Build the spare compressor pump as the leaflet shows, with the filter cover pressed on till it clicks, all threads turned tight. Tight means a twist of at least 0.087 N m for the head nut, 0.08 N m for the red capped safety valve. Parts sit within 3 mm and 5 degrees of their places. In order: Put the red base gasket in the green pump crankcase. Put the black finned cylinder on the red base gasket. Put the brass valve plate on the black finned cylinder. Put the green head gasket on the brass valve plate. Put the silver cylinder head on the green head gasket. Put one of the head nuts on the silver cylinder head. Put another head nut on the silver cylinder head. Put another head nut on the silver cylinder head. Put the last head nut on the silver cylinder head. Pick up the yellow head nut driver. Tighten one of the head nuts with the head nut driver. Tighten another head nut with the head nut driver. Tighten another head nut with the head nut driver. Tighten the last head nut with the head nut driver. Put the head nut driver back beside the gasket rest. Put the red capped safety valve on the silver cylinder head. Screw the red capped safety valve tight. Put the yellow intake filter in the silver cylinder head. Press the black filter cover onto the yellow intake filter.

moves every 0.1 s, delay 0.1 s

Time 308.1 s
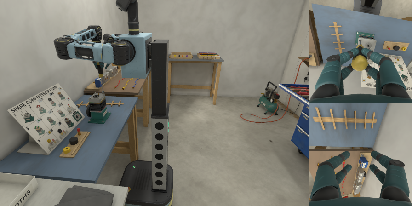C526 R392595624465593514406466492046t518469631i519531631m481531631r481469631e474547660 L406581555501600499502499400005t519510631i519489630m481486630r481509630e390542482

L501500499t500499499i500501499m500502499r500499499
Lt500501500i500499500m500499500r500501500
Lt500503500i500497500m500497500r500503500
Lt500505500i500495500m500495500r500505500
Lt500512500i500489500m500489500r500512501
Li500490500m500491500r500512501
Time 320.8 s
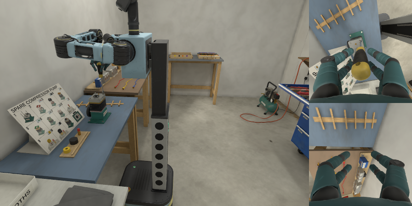C526 R392595624465593514406466492046t518469631i519531631m481531631r481469631e474548660 L406586555501600499596499470030t519523631i519477631m481478631r481523631e390540481

L501499498500434500500
L501499498500433500500
L501499498500433501500
L501500499500434501500
L501500499500434500500
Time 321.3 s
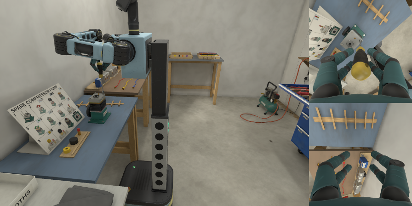C526 R392595623465593514406466492046t518469631i519531631m481531631r481469631e474548660 L406586555500600500574500567030t519523631i519477631m481478631r481523631e391537480

L501499499500434500500
L501499499500433500500
L501499499500433500500
L501500499500434500500
L501499498499434500500
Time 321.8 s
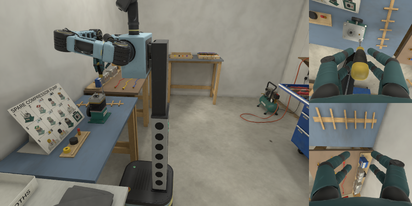C526 R392595624465593514406466492046t518469631i519531631m481531631r481469631e474548660 L406586555501600500480500598030t519523631i519477631m481478631r481523631e391533480

L501500498499434500500
L501498499500433500500e504485500
L501497499500433500500t500499500
L501494499500433500500
L502492498500434500500
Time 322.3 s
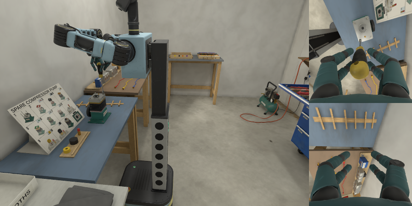C526 R392595624465593514406466492046t518469631i519531631m481531631r481469631e474547660 L406586555500600500405500532029t519523631i519477631m481478631r481523631e393527480

L502491498500434500500
L501490499500434500500
L501491499500434500500
L501493499500434500500
L501496499500450500500
